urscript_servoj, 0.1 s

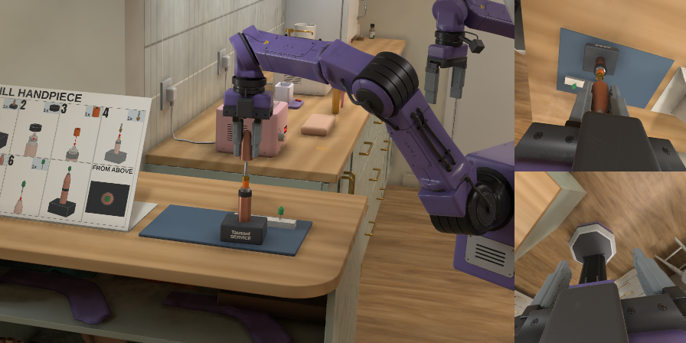R joints 155 36 63 96 96 128 -173, 397 -149 266, 0 0 -100, 0 -100 0, 94. L joints 167 33 8 82 1 -107 163, 489 403 201, 0 0 -100, 80 60 0, 26. Torso joints 606. Base. Camera -739 1568 676, 68 -67 -29, -69 -72 4
servoj([2.7074, 0.6270, 1.1034, 1.6749, 1.6676, 2.2269, -3.0115]) # right
rq_move(0) # right
servoj([2.9159, 0.5693, 0.1391, 1.4255, 0.0093, -1.8690, 2.8438]) # left
rq_move(184) # left
set_torso([0.606])
set_base([0.000, 0.000, 0.0000])

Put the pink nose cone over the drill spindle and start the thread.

servoj([2.7079, 0.6267, 1.1030, 1.6740, 1.6675, 2.2278, -3.0127]) # right
servoj([2.9207, 0.5499, 0.0748, 1.4986, -0.0226, -1.7427, 2.7733]) # left
rq_move(212) # left
set_base([0.000, 0.000, 0.0002])
